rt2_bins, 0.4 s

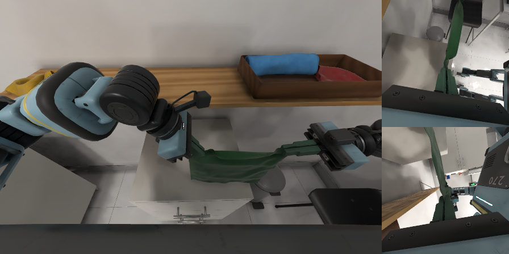R 359 -249 1036, -1 97 -23, -100 -1 -1, 2. L 360 -22 1029, 3 -54 -84, -100 0 -4, 2. Base. Head 0 49. Camera 186 0 1324, 66 0 -75, 0 -100 0

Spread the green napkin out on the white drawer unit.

0 126 122 122 156 131 128 248 125 127 126 128 126 128 247 128 128 128 128 128
